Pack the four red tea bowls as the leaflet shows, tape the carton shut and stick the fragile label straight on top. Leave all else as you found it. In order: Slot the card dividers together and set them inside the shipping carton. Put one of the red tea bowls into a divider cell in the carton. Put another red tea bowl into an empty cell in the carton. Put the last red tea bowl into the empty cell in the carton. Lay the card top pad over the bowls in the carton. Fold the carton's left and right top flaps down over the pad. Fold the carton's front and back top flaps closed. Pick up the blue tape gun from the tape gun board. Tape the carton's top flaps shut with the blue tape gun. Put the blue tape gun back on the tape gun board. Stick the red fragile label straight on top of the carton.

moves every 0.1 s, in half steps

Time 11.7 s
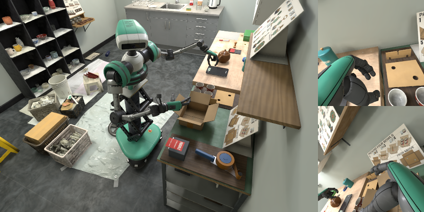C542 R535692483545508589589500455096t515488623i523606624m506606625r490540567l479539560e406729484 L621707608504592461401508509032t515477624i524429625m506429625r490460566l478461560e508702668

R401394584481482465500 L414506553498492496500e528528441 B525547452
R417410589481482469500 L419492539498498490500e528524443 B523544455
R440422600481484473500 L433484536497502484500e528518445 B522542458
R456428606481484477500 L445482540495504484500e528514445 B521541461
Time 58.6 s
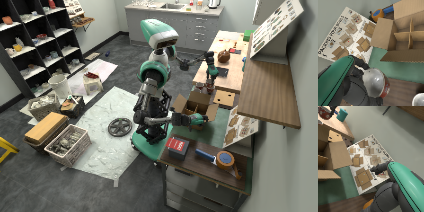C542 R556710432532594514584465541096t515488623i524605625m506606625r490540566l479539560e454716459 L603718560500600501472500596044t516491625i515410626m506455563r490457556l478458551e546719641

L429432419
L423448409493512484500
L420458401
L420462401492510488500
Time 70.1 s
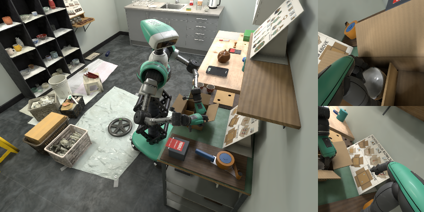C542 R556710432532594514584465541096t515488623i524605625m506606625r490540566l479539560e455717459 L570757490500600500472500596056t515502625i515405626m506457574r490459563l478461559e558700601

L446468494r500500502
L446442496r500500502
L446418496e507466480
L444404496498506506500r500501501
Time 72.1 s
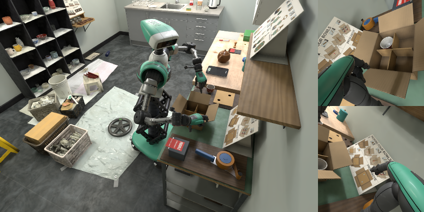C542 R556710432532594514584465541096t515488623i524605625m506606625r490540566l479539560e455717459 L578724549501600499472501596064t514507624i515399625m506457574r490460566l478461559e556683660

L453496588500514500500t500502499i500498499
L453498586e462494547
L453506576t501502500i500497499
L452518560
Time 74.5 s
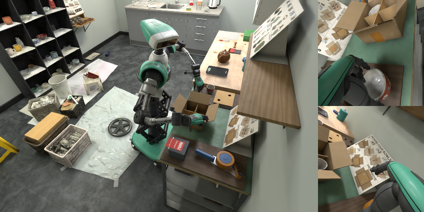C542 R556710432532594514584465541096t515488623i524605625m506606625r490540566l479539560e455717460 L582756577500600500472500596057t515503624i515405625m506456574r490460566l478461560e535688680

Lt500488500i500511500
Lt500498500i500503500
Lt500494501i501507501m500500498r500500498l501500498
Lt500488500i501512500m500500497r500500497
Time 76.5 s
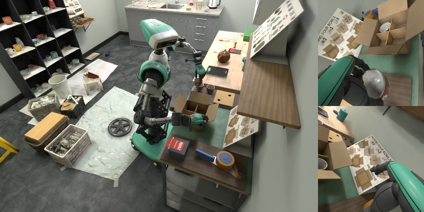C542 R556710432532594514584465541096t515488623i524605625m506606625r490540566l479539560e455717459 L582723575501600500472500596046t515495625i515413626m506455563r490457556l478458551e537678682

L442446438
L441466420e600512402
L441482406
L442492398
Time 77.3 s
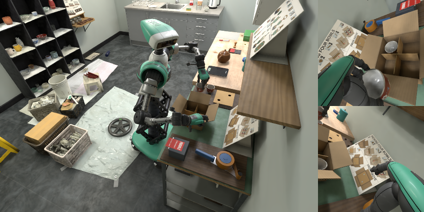C542 R556710432532594514584465541096t515488623i524605625m506606625r490540566l479539560e455717459 L581715540500600501472499596046t515495625i515413626m506455563r490457556l478458551e562678650

L446496398498508500500e534510381
L448500400e524510383
L447502404e516512389
L449518422
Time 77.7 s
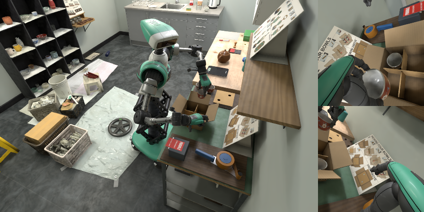C542 R556710432532594514584465541096t515488623i524605625m506606625r490540566l479539560e455717460 L580716519500600501472499596046t515495625i515413626m506455563r490457556l478458551e567677629

L450538444496506502500
L449562468
L448578486
L448560496
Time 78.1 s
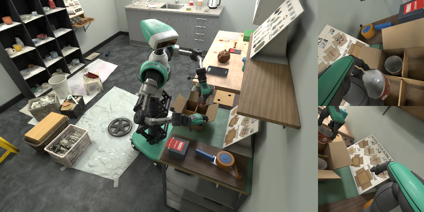C542 R556710432532594514584465541096t515488623i524605625m506606625r490540566l479539560e455717459 L580729512500600501472499596046t515495625i515413626m506455563r490457556l478458551e566684622

L448524498
hold
hold
hold
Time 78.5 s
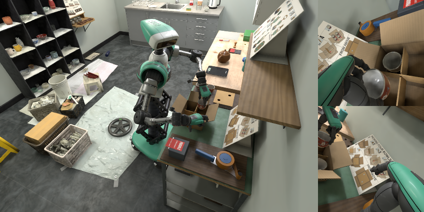C542 R556710432532594514584465541096t515488623i524605625m506606625r490540566l479539560e455717459 L580734512501600500472500596046t515495625i515413626m506455563r490457556l478458551e566686623

hold
hold
L442506494498508506500
L442522494
L440534494496508506500
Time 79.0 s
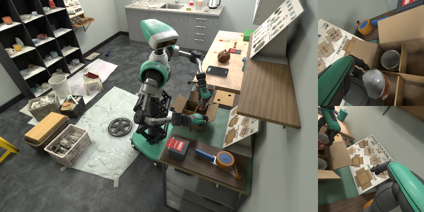C542 R556710432532594514584465541096t515488623i524605625m506606625r490540566l479539560e455717459 L580738512500600500472500596046t515495625i515413626m506455563r490457556l478458551e565688623

L442538494
L442542494
L444540492
L444536490
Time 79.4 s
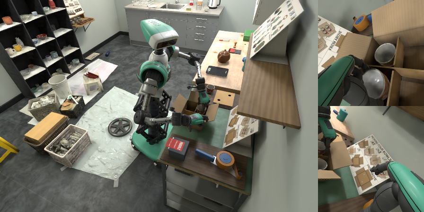C542 R556710432532594514584465541096t515488623i524605625m506606625r490540566l479539560e455717459 L580750512500600500473500596046t515495625i515413626m506455563r490457556l478458551e564694623

L446528490496504504500
L446516490e495512468
L446506490t501489500i501511500
Lt500496500i500504500
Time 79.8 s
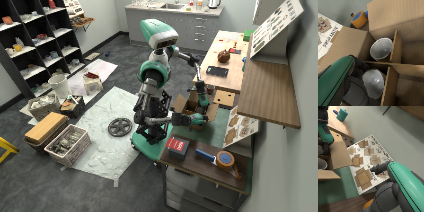C542 R556710432532594514584465541096t515488623i524605625m506606625r490540566l479539560e455717459 L580756512499600500472500596047t515496625i515413626m506455563r490457556l478458551e563697623

L446488490t500501500i500499500
Lt500501500i500499500
Lt500502500i500498500
Lt500502500i500498500
Lt500503500i500497500
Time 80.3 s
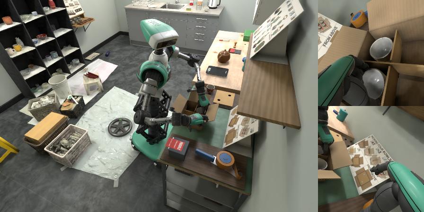C542 R556710432532594514584465541096t515488623i524605625m506606625r490540566l479539560e455717460 L581757512499600500472500596051t515498625i515410626m506455563r490457556l478458551e562697623

Li500496500m500501503r500501502l500501501
Lt500502500m500500506r500503503l500500503
Lt500502500i500498500m500500506r500501505l500501503
Li500499500m500500506r500501503l501503504
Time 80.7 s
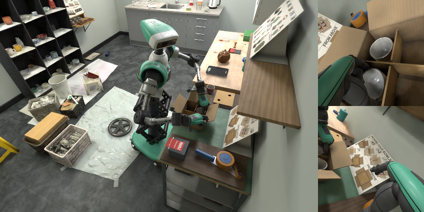C542 R556710432532594514584465541096t515488623i524605625m506606625r490540566l479539560e455717460 L580757512499600500472500596055t515501625i515406626m506456569r490459559l478459554e562697623

Li500499500m500501505r500500502l501502505
Lr500500502
Lm500500502r500500502
Lr500500502l500500502
Lr500500502
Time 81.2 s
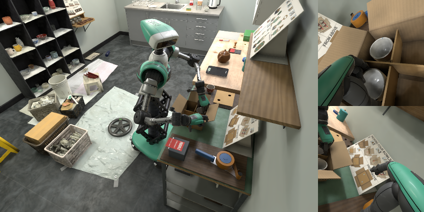C542 R556710432532594514584465541096t515488623i524605625m506606625r490540566l479539560e455717460 L580757512499600500472500596056t515502625i515405626m506456574r490459563l479461559e562697623

L444466490r500500502
L442440490r500500502
L440416492498506504500
L440404492
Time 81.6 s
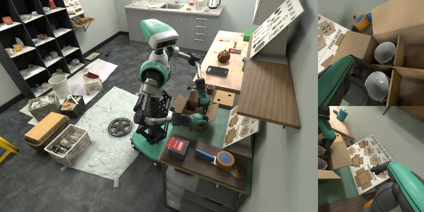C542 R556710432532594514584465541096t515488623i524605625m506606625r490540566l479539560e455717460 L581748512500600500472500596057t515502625i515405626m506456574r490459565l478461560e564694624

L440400494498508504500e513460474
L438398498t500501500i500499500
L446408512498510504500
L451428528t500501500i500499500
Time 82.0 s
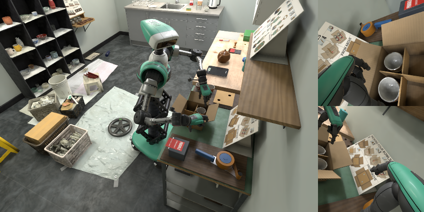C542 R556710432532594514584465541096t515488623i524605625m506606625r490540566l479539560e455717459 L582730514500600500472500596058t515503625i515404626m506456574r490459566l478461560e566684625

L458452549
L464472567500510502500t500502500i500499500
L469484577500512502500t500501500e490506546
L469488577498514502500t500501500i500498500
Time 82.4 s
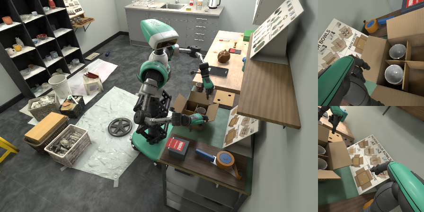C542 R556710432532594514584465541096t515488623i524605625m506606625r490540566l479539560e455717459 L588725529500600500472500596060t515504625i515402626m506456574r490459566l478461560e565682639

L467488577498516500500t500501500
L465490575
L465488571500516498500t500501500i500499500
L466488567500520498500t500501500
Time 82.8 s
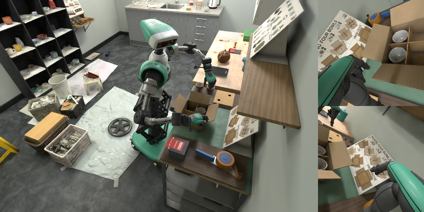C542 R556710432532594514584465541096t515488623i524605625m506606625r490540566l479539560e455717460 L597725548500600500471500596062t515506624i515400626m506456574r490459566l478461560e558682656

L464488565498522496500t500502500i500499500e494506510
L464488561t500502500i501499500
L466488559
L466488555t500501500i500498500
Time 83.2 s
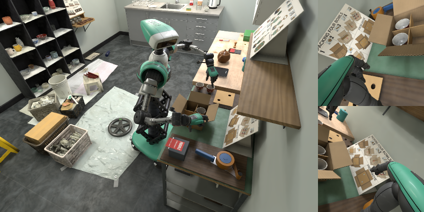C542 R556710432532594514584465541096t515488623i524605625m506606625r490540566l479539560e455717459 L606724568500600499472501596065t515508624i515399625m506456574r490459566l478461560e549681669

L466490551500524496500
L466490547t500501500
L465500539
L459514525498522496500i500498499e537520459
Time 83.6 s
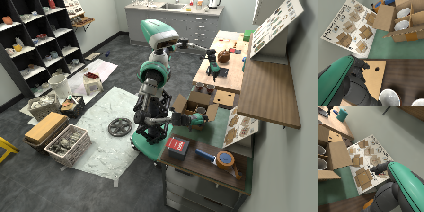C542 R556710432532594514584465541096t515488623i524605625m506606625r490540566l479539560e455717459 L614726586500600500472500596066t515509624i515399625m506456574r490459566l478461560e542680677

L452536500e546528450
L445558478498520496500e552542442
L437550464i500496499e558544436
L435516458e558536438
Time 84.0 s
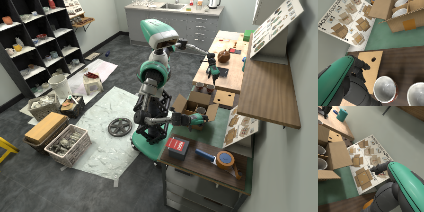C542 R556710432532594514584465541096t515488623i524605625m506606625r490540566l479539560e455717460 L617739592499600500472500596066t515509624i515401626m506456574r490459566l478461560e540683678

Le560526438
hold
L433482458
L433484458
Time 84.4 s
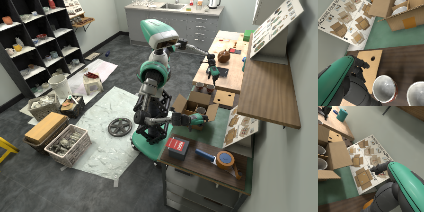C542 R556710432532594514584465541096t515488623i524605625m506606625r490540566l479539560e455717459 L617739592500600500472500596067t515509624i515397625m506456574r490459566l478461560e540683678

L436506456
L436532452t500499500i500502500
L436540450494522498500
L436530450t500497500i500502500
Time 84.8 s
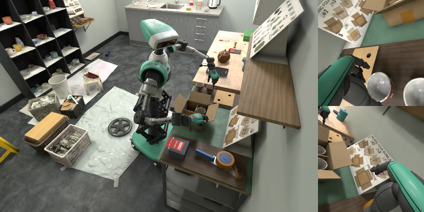C542 R556710432532594514584465541096t515488623i524605625m506606625r490540566l479539560e455717459 L617749592499600500472500596065t515508624i515399625m506456574r490459566l478461560e540686677

L436520450
L436514450494520496500
L438500450
hold
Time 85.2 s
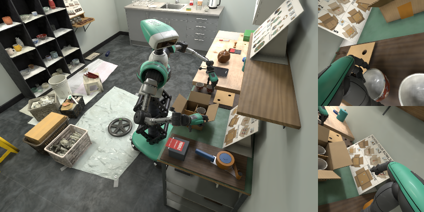C542 R556710432532594514584465541096t515488623i524605625m506606625r490540566l479539560e455717459 L617756592500600500473500596062t515506624i515400625m506456574r490459566l478461560e541688676

L438476448
Lt500497500i500504500
Lt500491500i500509500
Lt500487500i500513500
Lt500497501i500504501
Lt500492501i500509501m500500499r500500499l501500499
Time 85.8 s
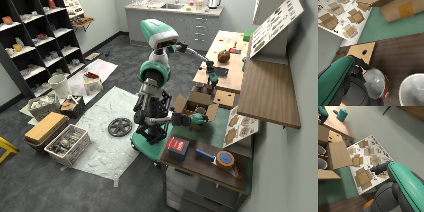C542 R556710432532594514584465541096t515488623i524605625m506606625r490540566l479539560e455717459 L617756592500600500472500596048t515496624i515411625m506456574r490459566l478461560e541688676

Lt501487500i501513500m500500497r500500497l501500497
Lt501483499i501516499
Lt500485499m500500497r500500497l501500497
Lm500500497r500500497l501500497
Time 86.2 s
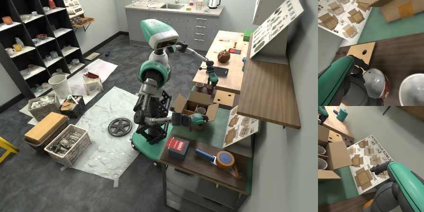C542 R556710432532594514584465541096t515488623i524605625m506606625r490540566l479539560e455717459 L617756592500600500472500596045t515494625i515413626m506456570r490459562l479461556e541688676

Lm500500497
Lm500500497r500500497l500500498
hold
L436462450m500500497r500499497l500499498
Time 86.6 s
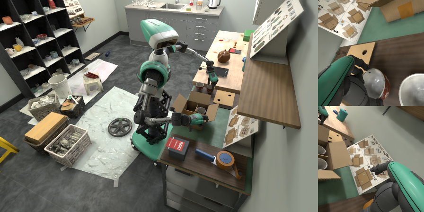C542 R556710432532594514584465541096t515488623i524605625m506606625r490540566l479539560e455717459 L617756592499600500472500596045t515494625i515413626m506456567r490459559l479461554e541688676

L436440452
L436414454496520496500m500500497l500499498
L434396456m500499498r499499499l500499499e556496448
L433386458498522496500e558490448
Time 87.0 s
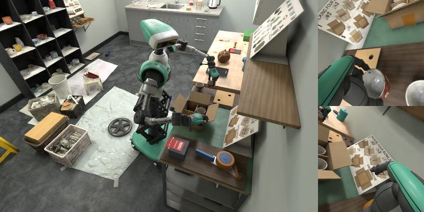C542 R556710432532594514584465541096t515488623i524605625m506606625r490540566l479539560e455717459 L617741592500600500472500596045t515494625i515413626m506455563r490458557l479459552e540684678

L431386462e558494448
L427394459498522496500t501485500m500500499r500499499l500499499e560496446
L424404451500522496500e564494442
L414418441e568500436
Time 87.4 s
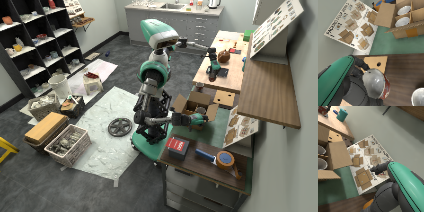C542 R556710432532594514584465541096t515488623i524605625m506606625r490540566l479539560e455717459 L616722590500600500472500596045t515494625i515413626m506455563r490457556l478458551e540678679

L403436426
L393456412
L383474404
L378486398
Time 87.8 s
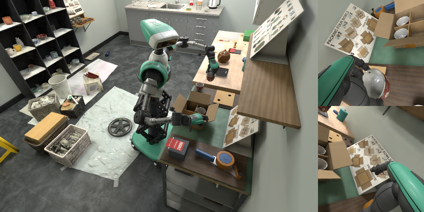C542 R556710432532594514584465541096t515488623i524605625m506606625r490540566l479539560e455717460 L608715579500600500472500596045t515494625i515413626m506455562r490457556l478458551e543677676

L376490393500520496500
L376492395
L375494401
L377494406500518496500e567512410
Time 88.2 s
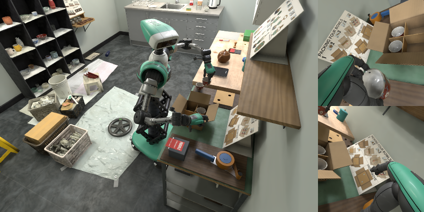C542 R556710432532594514584465541096t515488623i524605625m506606625r490540566l479539560e455717460 L595716562500600500473500596045t515494625i515413626m506455562r490457556l478458551e550678669

L381492408498516498500
L383494410498514498500
L385496412500512498500
L387496414500510500500
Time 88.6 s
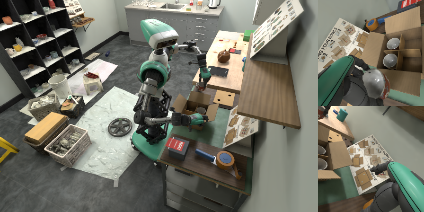C542 R556710432532594514584465541096t515488623i524605625m506606625r490540566l479539560e455717460 L583715545500600500472500596045t515494625i515413626m506455562r490457556l478458551e558678657

L391496416
L395496418498508502500
L399496418500506502500e530508399
L403496418e524504399
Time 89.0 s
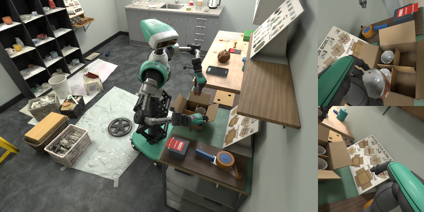C542 R556710432532594514584465541096t515488623i524605625m506606625r490540566l479539560e455717460 L571716528499600501472499596045t515494625i515413626m506455562r490457556l478458551e565677639

L407496419500504502500
L411498421
L415498421500502502500
L421502423500500502500
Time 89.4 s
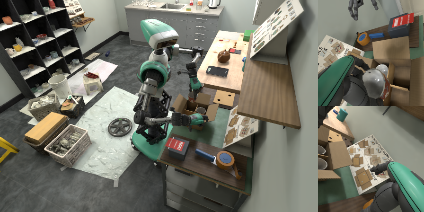C542 R556710432532594514584465541096t515488623i524605625m506606625r490540566l479539560e455717459 L559715511500600501473499596045t515494625i515413626m506455562r490457556l478458551e567676619

L427506425
L438520436500498502500
L454542454
L469568475
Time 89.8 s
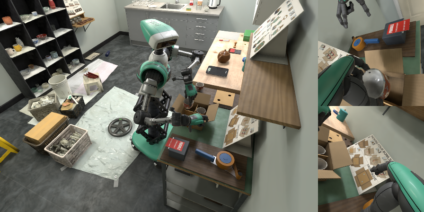C542 R556710432532594514584465541096t515488623i524605625m506606625r490540566l479539560e455717459 L550722499500600501472499596045t515494625i515413626m506455562r490457556l478458551e565678604

L480586489e494552504
L486576497
L488540502
hold
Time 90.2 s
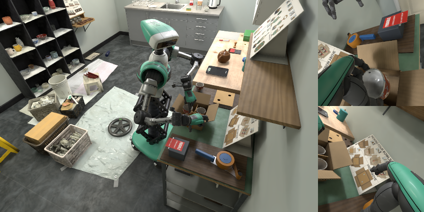C542 R557710432532594514584465541096t515488623i524605625m506606625r490540566l479539560e455717459 L550734498499600500472500596045t515494625i515413626m506455562r490457556l478458551e564685603

hold
hold
hold
L486520499502500500500
L486538499
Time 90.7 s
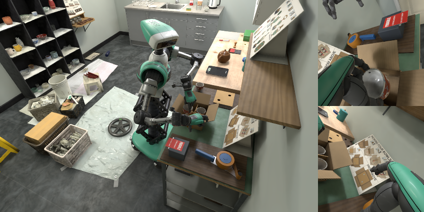C542 R556710432532594514584465541096t515488623i524605625m506606625r490540566l479539560e455717459 L551735498500600500472500596045t515494625i515413626m506455562r490457556l478458551e564685604

L484550499
L486556499504500500500
L486560501
L486560501
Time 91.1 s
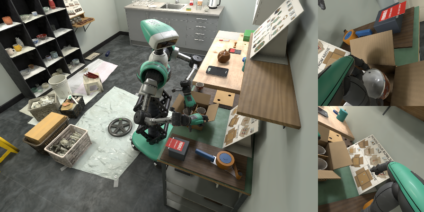C542 R556710432532594514584465541096t515488623i524605625m506606625r490540566l479539560e455717459 L550746498500600500472500596045t515494625i515413626m506455562r490457556l478458551e562691604

L488558502502502500500
L488552502
L488540504
L486528503t501489500i500510500
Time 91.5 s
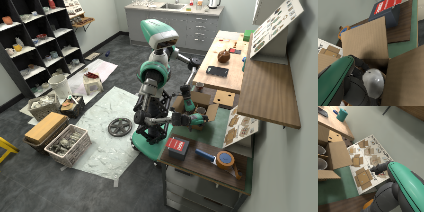C542 R556710432532594514584465541096t515488623i524605625m506606625r490540566l479539560e455717459 L550756498500600500473500596045t515494625i515413626m506455562r490457556l478458551e560697604

L486516503t500496500i500503500
Lt500501500i500499500
Li500499500
Lt499502500i500498500
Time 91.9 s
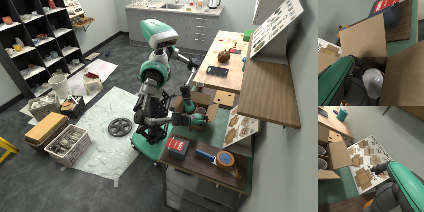C542 R556710432532594514584465541096t515488623i524605625m506606625r490540566l479539560e455717459 L551757498501600500472500596048t515496625i515412625m506455562r490457556l478458551e560698604

Lt500502500i500498500
Lt500505500i500494500m500500502r500501501l500501501
Lt500504500m500501506r500503503
Lm500502507r500502506l501502505
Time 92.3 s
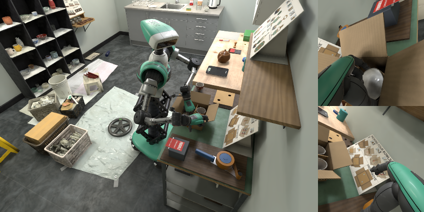C542 R556710432532594514584465541096t515488623i524605625m506606625r490540566l479539560e455717459 L551757498500600500472500596055t515501625i515406626m506456565r490459557l478459552e560698604

Lt500501500m500501507l501501504
Lm500500505r500500503
Lm500499504r500500502l500500502
Lr500500502
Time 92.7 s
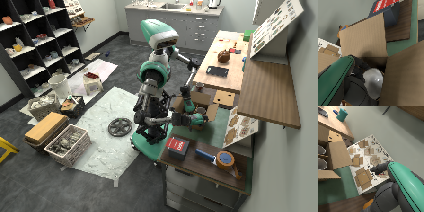C542 R556710432532594514584465541096t515488623i524605625m506606625r490540566l479539560e455717459 L551757498500600500472500596056t515502625i515405625m506457573r490460563l478460556e560698604

Lr500500502l500500502
Lr500500502l500500502
Lr500500502
L486486501e506480496
L484456501r500500501l501500501
